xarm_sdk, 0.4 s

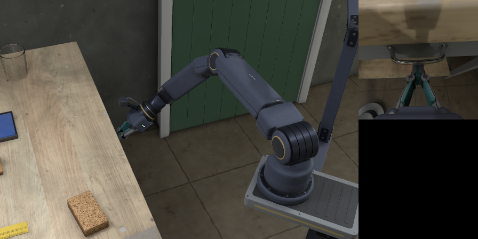R 667 -152 767, 55 55 -62, 71 -71 0, 0. Camera 42 860 1931, 28 -69 -67, -92 -40 3
arm.set_servo_cartesian([667.4, -152.2, 767.4, -179.7, -51.6, 44.7])
arm.set_gripper_position(0)

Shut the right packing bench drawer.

arm.set_servo_cartesian([673.6, -146.8, 769.5, -180.0, -51.9, 44.9])
